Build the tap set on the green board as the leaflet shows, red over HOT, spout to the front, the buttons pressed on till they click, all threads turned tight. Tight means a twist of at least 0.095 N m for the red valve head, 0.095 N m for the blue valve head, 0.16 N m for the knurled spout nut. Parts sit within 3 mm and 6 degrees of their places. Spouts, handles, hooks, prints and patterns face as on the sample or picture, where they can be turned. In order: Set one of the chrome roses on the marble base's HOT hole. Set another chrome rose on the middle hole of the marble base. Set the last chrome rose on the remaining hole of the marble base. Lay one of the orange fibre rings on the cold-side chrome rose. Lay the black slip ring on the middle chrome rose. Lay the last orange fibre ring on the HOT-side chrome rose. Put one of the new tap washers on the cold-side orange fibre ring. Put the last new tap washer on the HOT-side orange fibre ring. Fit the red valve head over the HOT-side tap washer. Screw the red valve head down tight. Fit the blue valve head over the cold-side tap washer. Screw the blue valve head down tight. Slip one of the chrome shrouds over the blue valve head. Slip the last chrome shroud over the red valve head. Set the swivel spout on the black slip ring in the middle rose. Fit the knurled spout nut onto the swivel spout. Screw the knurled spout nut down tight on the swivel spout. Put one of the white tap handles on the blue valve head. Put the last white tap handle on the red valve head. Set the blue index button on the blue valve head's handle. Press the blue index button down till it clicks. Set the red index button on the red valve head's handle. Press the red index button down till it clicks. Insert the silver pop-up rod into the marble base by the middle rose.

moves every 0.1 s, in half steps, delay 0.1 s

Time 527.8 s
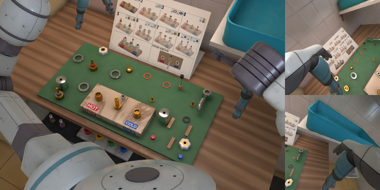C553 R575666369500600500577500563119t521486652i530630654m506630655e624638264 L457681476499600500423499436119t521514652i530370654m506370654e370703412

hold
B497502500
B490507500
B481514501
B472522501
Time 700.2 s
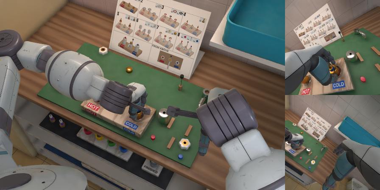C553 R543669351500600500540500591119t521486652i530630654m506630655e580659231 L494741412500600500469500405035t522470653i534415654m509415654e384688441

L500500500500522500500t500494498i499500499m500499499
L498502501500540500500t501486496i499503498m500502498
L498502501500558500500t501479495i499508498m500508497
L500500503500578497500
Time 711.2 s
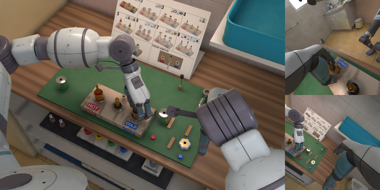C553 R543669351500600500540500591119t521486652i530630654m506630655e580659231 L494741412499600500431499573043t521474653i534411654m509410654e366692438

L499500498500418497500
L500502500499422496500
L498500501500424497500
L498500501499426498500e484490493
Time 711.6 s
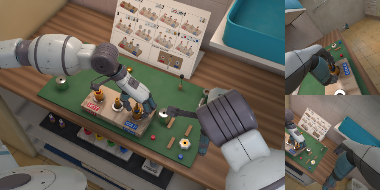C553 R543669351500600500540500591119t521486652i530630654m506630655e580659231 L494741412499600500402499521043t521474653i534411654m509410654e357690435

L499500498502426499500
L500500497502424499500
L502502499502422499500
L501502502500418500500
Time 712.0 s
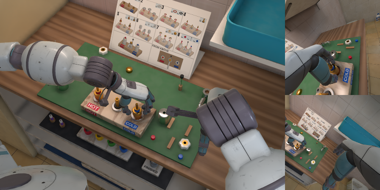C553 R543669351500600500540500591119t521486652i530630654m506630655e580659231 L494741411500600499406500467043t521474653i534411654m509410654e359690436

L500502500501410502500
L500500500501404502500
L502500499501410502500
L502500499503426503500e602496516
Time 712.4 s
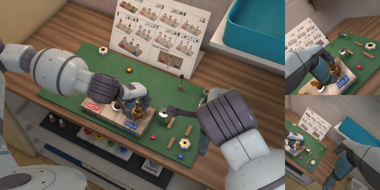C553 R543669351500600500540500591119t521486652i530630654m506630655e580659231 L494741412501600498438499421043t521474653i534411654m509410654e370691439

L500500500503454503500
L500500500503480503500
hold
hold
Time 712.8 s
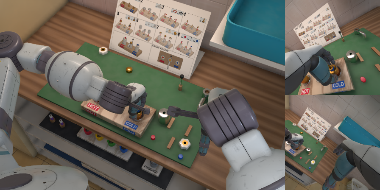C553 R543669351500600500540500591119t521486652i530630654m506630655e580659231 L494741412501600499471500404043t521474653i534411654m509410654e384690441

hold
L502500499500502500500t500496500i500504500m500504500
L502500499500504500500t500493500i500507500m500507500
L500500500500504500500t500490500i500510500m500510500
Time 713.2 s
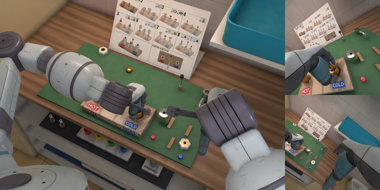C553 R543669351500600500540500591119t521486652i530630654m506630655e580659231 L494741412500600500470500405039t521472653i534413654m509412654e384690441

L500500500500512500500t500493500i500510500m500511500
L500500500500522500500t501494498i500501499m499500499
L498500501500540500500t502481494i499506497m499503497
L500500500500558500500t503468489i498511495m499509494
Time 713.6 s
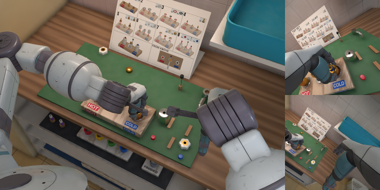C553 R543669351500600500540500591119t521486652i530630654m506630655e580659231 L494741411500600500459500409029t522468653i534418655m509419654e379691441

L498498501500576497500t503468489i498514496m499511495e405496481
L500498503500590497500t503467489i498516496m500513496
L500496503500592497500e414490476
L503496503497586497500i498517495
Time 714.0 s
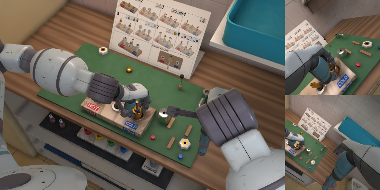C553 R543669351500600501540500591119t521486652i530630654m506630655e580659231 L494742411499600500421499439026t522465652i534418654m508419653e365690438

L503498503497580497500m499514495
L501498502499576498500
L503496500499574498500e499496498
L503496500499574498500
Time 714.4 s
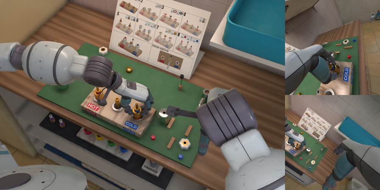C553 R543669351500600500540500591119t521486652i530630654m506630655e580659231 L494742411500600501400500500025t522465653i535419654m508420653e356690435

L503496500499576498500
L503496500497578500500
L503496500498582501500e554506517
L503496500500590500500
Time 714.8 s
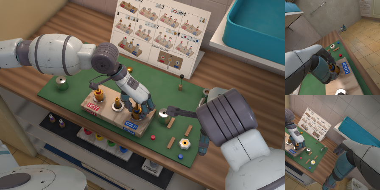C553 R543669351500600500540500591119t521486652i530630654m506630655e580659231 L494742412500600500415500553025t522465653i535419654m508420653e363691437

L503496497500598500500
L503496497501604502500e609506521
L503496497501608502500
L502496499501612502500e618496513
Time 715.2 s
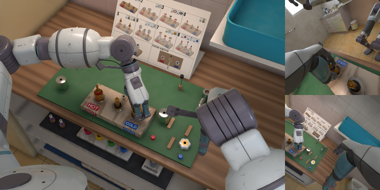C553 R543669351500600500540500591119t521486652i530630654m506630655e580659231 L494742412501600500471500596025t522465653i535419654m508419654e382693441

L502496499501610502500e619486507
L502496499503596503500
L500496497503576503500e575490499
L499496498503546503500
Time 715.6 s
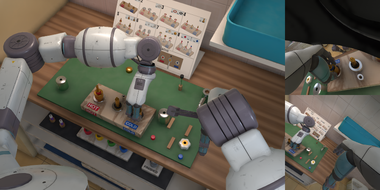C553 R543669351500600500540500591119t521486652i530630654m506630655e580659231 L495742411501600499542501591025t522465653i535419654m508420654e401692442

Lt502468488
hold
hold
Lt501482495i498509497m500508497
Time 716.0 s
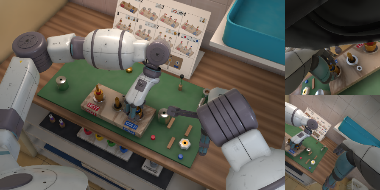C553 R543669351500600500540500591119t521486652i530630654m506630655e580659231 L494742411500600499554501584025t521465653i535419654m508419654e404691442

Lt501498500i500501500m500501500
L500496500502498499500t501500500i500499500m500499500
L500498500500496500500t501500500
L500498500500488500500t500500499i500499500m500499500
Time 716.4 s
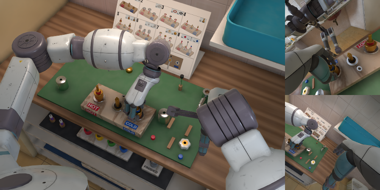C553 R543669351500600500540500591119t521486652i530630654m506630655e580659231 L494741411500600500553500585030t522467653i535417654m508418654e403691442

L500498500500478500500
L500498500500460500500t500504500i500496500m500496500
L500500500500440500500t500507500i499493500m500492500e443498501
L497500500500418500500i499492500
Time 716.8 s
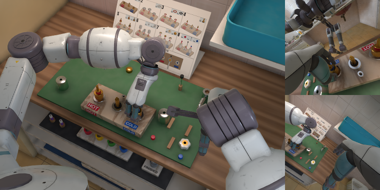C553 R543669351500600500540500591119t521486652i530630654m506630655e580659231 L495741411500600500527500596037t522471653i535413655m508414654e397692442

L498500501499400498500t500503500i499497500m501497500e398496494
L498500501499390498500
L498500501497390497500
L497500500497396497500e390492481
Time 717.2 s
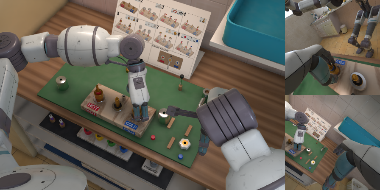C553 R543669351500600500540500591119t521486652i530630654m506630655e580659231 L495741412499600501454499589043t522474653i534410655m509410654e376691440

L497500500497404497500
L499498498497412497500
L500498500499420496500
L498500501500424497500e453488485
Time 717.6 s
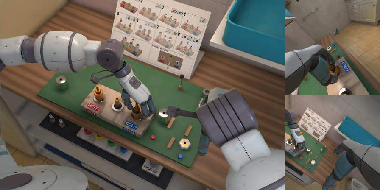C553 R543669351500600500540500591119t521486652i530630654m506630655e580659231 L494741412499600500409499542043t522474653i534410655m509411654e360689437

L497502500499426498500
L499500498500426500500
L499502498502426499500
L500500500502424499500
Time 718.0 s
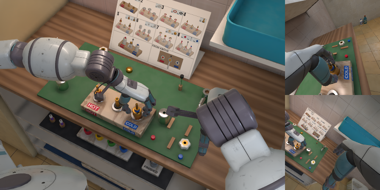C553 R543669351500600500540500591119t521486652i530630654m506630655e580659231 L494741411500600499401499490043t522474653i534410655m509411654e356688435

L500502500500422500500
L500500500501418502500
L500500500501412502500
L502500499501404502500e597496525
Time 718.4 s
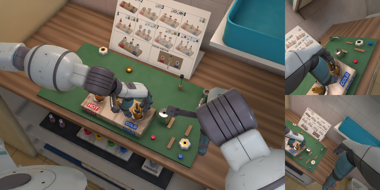C553 R543669351500600500540500591119t521486652i530630654m506630655e580659231 L494741412500600498424499435043t522474653i534410655m509411654e365688438

L502502499503410503500
L502500499504424502500e601494517
L500500500503450503500
L500500500503478503500
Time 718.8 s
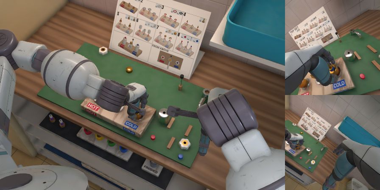C553 R544669351500600500540500591119t521486652i530630654m506630655e580659231 L494741411502600499465500406043t522474653i534410655m509411654e379688441

hold
hold
hold
Lt500496500i500504500m500504500
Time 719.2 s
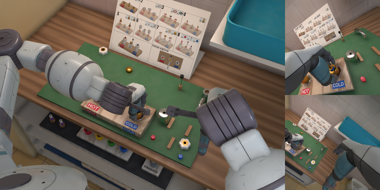C553 R543669351500600500540500591119t521486652i530630654m506630655e580659231 L494741412500600500470500405043t522474653i534410655m509411654e384687441

L500500500500502500500t500493500i500508500m500507500
L500500500500504500500t500490500i500510500m500510500
L498500501500512500500t500497500m500507500
L498500501500522500500t500494499i499501499m499501499
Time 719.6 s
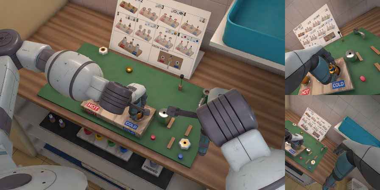C553 R543669350500600500540500591119t521486652i530630654m506630655e580659231 L494741411500600500466500406030t522469653i534419655m509419655e383688441

L498502501500540500500t501481495i499506498m499505497
L500502500500558500500t503467489i498512495m499510494e426500489
L498500501499576498500t503467489i498513496m500512495
L500498503499586498500t503466488i498517495m500514495
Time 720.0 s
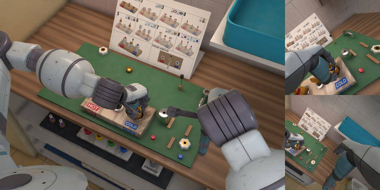C553 R543669350500600500540500591119t521486652i530630654m506630655e580659231 L494742411499600500432499426027t522466652i533418654m509419653e370688439

L500498503500588497500e420498476
L501498502500582497500m499514495
L501498502497578497500
L501498502497576497500
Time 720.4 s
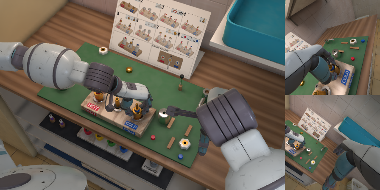C553 R543669351500600500540500591119t521486652i530630654m506630655e580659231 L494742411499600500402499478026t521466652i534419654m509420653e357688435

L501498502497574497500
L503498500499574498500
L503498500499576498500e525500508
L503498500500576500500
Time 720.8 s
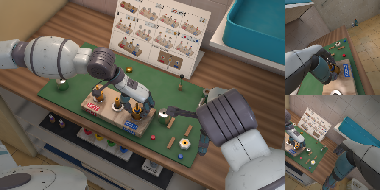C553 R543669351500600500540500591119t521486652i530630654m506630655e580659231 L494742412500600500405500531026t523466652i534418654m508420653e358689436

L502496499500576500500
L502496499500584500500
L502496499500596500500t497468489i497518494e581508521
L499500498500496500500t492470489
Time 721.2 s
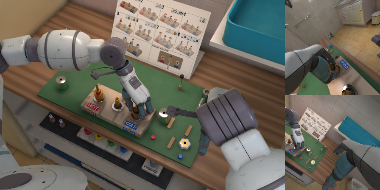C553 R543669351500600500540500591119t521486652i530630654m506630655e580659231 L495742412501600500439500580023t534463652i533417655m507423653e370691439

Lt487470489i498520493m501509496
hold
Lt490470489i498519494m501512495
hold
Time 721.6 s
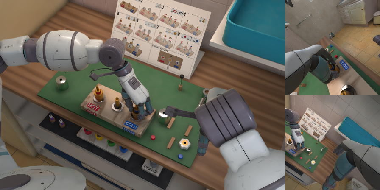C553 R543669351500600500540500591119t521486652i530630654m506630655e580659231 L494742412501600501425500566024t528464653i534418654m508421653e365691438

hold
L500498500t490470488
Lt496476492i498515496m500509497
Lt496491498i499506499m500504499
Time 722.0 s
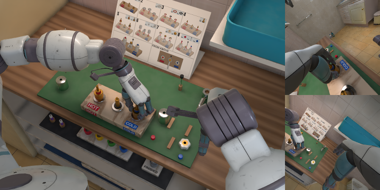C553 R543669351500600500540500591119t521486652i530630654m506630655e580659231 L494742412501600501425500566024t528464653i535418654m508421653e364691438

Lt500501500i500499500m500499500
L500498500
Lt499500500
Lt499500500i500499500m500499500
Lt499502500i500498500m500498500
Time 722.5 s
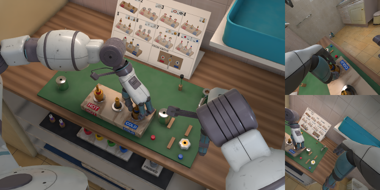C553 R543669351500600500540500591119t521486652i530630654m506630655e580659231 L494742412501600501425500566029t529467653i535416655m508419653e365691438

Lt497507500i499493500m500493500
Lt494512500i499490500m501487501
Lt494511500i499491500m501487501
Lt496506500i500495500m501493501
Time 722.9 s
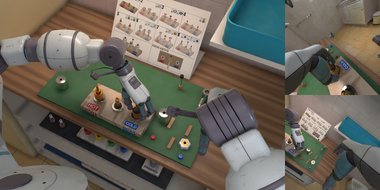C553 R543669351500600500540500591119t521486652i530630654m506630655e580659231 L494742412501600501425500566049t524477653i534406655m509408654e365691438

Lt498502500i500499500
hold
L500498500t499500500
hold
L500496500
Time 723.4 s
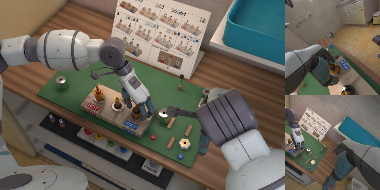C553 R543669351500600500540500591119t521486652i530630654m506630655e580659231 L494741412501600501425500566053t522479653i534405655m509406655e365691438

L500496500
L500492500
L500488500
L500482500
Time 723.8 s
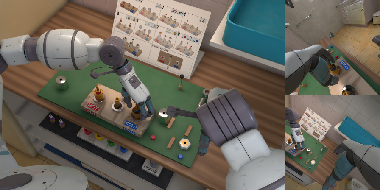C553 R543669351500600500540500591119t521486652i530630654m506630655e580659231 L494740412501600501425500566053t522479653i534405655m509406655e365690438

L500474500
L500466500500492500500
L500462500500482500500
L500458500500474500500
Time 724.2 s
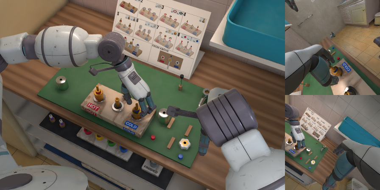C553 R543669351500600500540500591119t521486652i530630654m506630655e580659231 L494733412501600501421500562053t522479653i534405655m509406655e364689438

L502456499500468500500
L506458498500466500500e486480496
L510462499500464500500e492478496
L521468500500464500500
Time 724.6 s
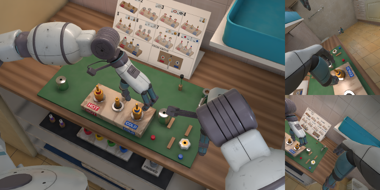C553 R543669351500600500540500591119t521486652i530630654m506630655e580660231 L495724412500600501409500540053t522479653i534405655m509406655e362685437

L530478501498464501500
L537494500500466500500
L540504501500466500500
L540512501500464500500
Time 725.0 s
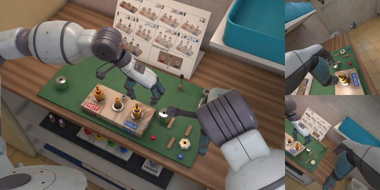C553 R543669351500600500540500591119t521486652i530630654m506630655e580659231 L503722412499600500401499516053t522479653i534405655m509406655e367683438

L538516499500464500500
L538520499502464499500e535492507
L538522499502464499500e535490507
L537522500502464499500
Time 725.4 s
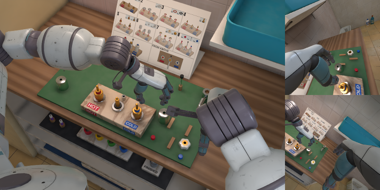C553 R543669351500600500540500591119t521486652i530630654m506630655e580659231 L511726412499600500401499489053t522479653i534405655m509406655e374681440

L534524500500466500500
L534526500500466500500
L533526501500464500500
L526526499502470499500
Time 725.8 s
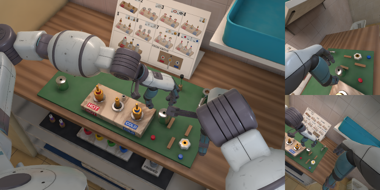C553 R543669351500600500540500591119t521486652i530630654m506630655e580659231 L517730412499600499406499467053t522479653i534405655m509406655e381682441

L516524500503476500500
L507520499501486502500
L503514500
L500508500
